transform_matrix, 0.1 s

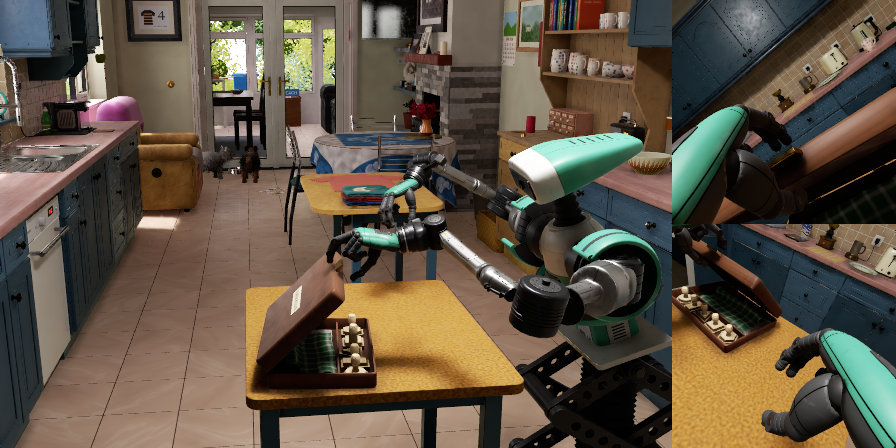R 450 -307 223, 4 40 -91, 95 28 16, 47, tips 15 16 125, 24 77 126, 6 77 125, -10 40 66, -21 39 59. L 659 52 221, 65 -6 -76, -76 7 -65, 52, tips 15 -13 125, 23 -80 126, 7 -80 125, -10 -40 66, -21 -39 60. Base. Camera 881 1632 714, -13 -96 -24, -99 13 0
right matrix: -0.323 0.946 0.036 0.450 0.870 0.282 0.405 -0.307 0.372 0.162 -0.914 0.223; gripper: 0.047; thumb: 0.015 0.016 0.125; index: 0.024 0.077 0.126; middle: 0.006 0.077 0.125; ring: -0.010 0.040 0.066; little: -0.021 0.039 0.059
left matrix: -0.095 -0.758 0.646 0.659 -0.996 0.071 -0.062 0.052 0.001 -0.649 -0.761 0.221; gripper: 0.052; thumb: 0.015 -0.013 0.125; index: 0.023 -0.080 0.126; middle: 0.007 -0.080 0.125; ring: -0.010 -0.040 0.066; little: -0.021 -0.039 0.060
base: 0.000 0.000 0.000

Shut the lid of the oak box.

right matrix: -0.323 0.946 0.037 0.450 0.870 0.282 0.404 -0.307 0.372 0.162 -0.914 0.223; gripper: 0.046; middle: 0.007 0.077 0.125
left matrix: -0.095 -0.711 0.697 0.631 -0.995 0.066 -0.069 0.053 0.003 -0.700 -0.714 0.180; thumb: 0.015 -0.012 0.125; index: 0.024 -0.079 0.125; middle: 0.006 -0.080 0.125; ring: -0.011 -0.040 0.066; little: -0.022 -0.039 0.060
